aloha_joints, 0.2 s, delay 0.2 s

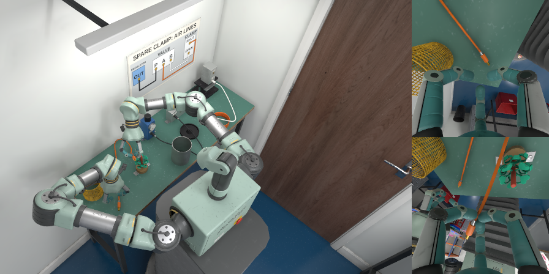R joints 96 11 -100 71 -82 101 -33, 473 32 984, -44 27 -86, -53 -85 0, 3, tips 0 -15 133, 3 3 133, -9 5 131. L joints 106 42 -119 124 -114 81 -72, 407 194 903, 0 1 -100, -62 -78 -1, 26, tips 0 21 133, 18 -10 133, -18 -10 133. Torso joints 355. Base. Camera -221 471 2188, 37 -51 -78, -69 -72 14
[1.851, 0.725, -2.082, 2.163, -1.984, 1.417, -1.259, 0.18, 0.000, 0.021, 0.133, 0.018, -0.010, 0.133, -0.018, -0.010, 0.133, 1.681, 0.186, -1.739, 1.237, -1.428, 1.769, -0.582, 0.02, 0.000, -0.015, 0.133, 0.003, 0.003, 0.133, -0.009, 0.005, 0.131, 0.355, 0.000, 0.000, 0.000]

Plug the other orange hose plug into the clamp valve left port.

[1.846, 0.722, -2.076, 2.164, -1.983, 1.410, -1.260, 0.18, 0.000, 0.021, 0.133, 0.018, -0.010, 0.133, -0.018, -0.010, 0.133, 1.685, 0.186, -1.741, 1.213, -1.420, 1.793, -0.613, 0.00, 0.000, -0.010, 0.130, -0.003, -0.002, 0.128, -0.006, 0.003, 0.129, 0.355, 0.000, 0.000, 0.000]
